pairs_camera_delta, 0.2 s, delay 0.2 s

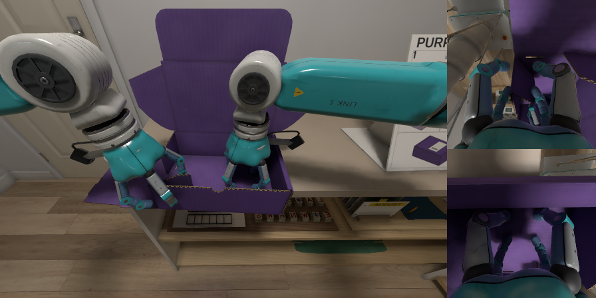R 47 64 369, 0 76 66, -75 43 -50, 52, tips 0 -33 123, 33 0 123, 0 33 123, -33 0 123. L -112 77 302, 25 74 62, -64 -36 68, 53, tips 0 33 123, 33 0 123, 0 -33 123, -34 0 123. Base. Head 0 41. Camera 306, 0 -75 -66

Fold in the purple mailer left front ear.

R: position x=+1 y=+7 z=+6 rotation rx=+0.0 ry=+0.0 rz=+0.1 grip=+1 thumb thumb_x=+0 thumb_y=+0 thumb_z=+0 index index_x=-2 index_y=+0 index_z=+1 middle middle_x=+0 middle_y=+1 middle_z=+1 ring ring_x=-5 ring_y=+0 ring_z=+1 | L: position x=+21 y=+1 z=+0 rotation rx=+0.0 ry=+0.1 rz=+0.1 grip=+1 thumb thumb_x=+0 thumb_y=+0 thumb_z=+0 index index_x=+0 index_y=+0 index_z=+0 middle middle_x=+0 middle_y=+0 middle_z=+1 ring ring_x=-1 ring_y=+0 ring_z=+0 | base forward=+0 left=+0 turn_left=+0.0
